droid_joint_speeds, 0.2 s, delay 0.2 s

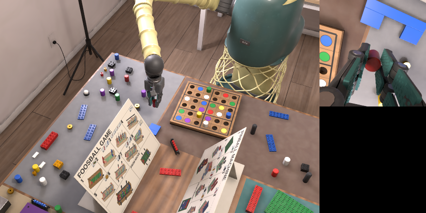R joints 116 32 62 85 -66 -79 30, 846 -155 133, 0 0 -100, 26 -97 0, 22. Torso joints 443. Base. Camera 1732 514 1373, -53 -38 -76, -58 81 -1

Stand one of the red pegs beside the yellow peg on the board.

[0.03, -0.24, 0.05, 0.13, 0.06, 0.08, 0.34, 0.85, -0.006, 0.000, 0.000, 0.00]
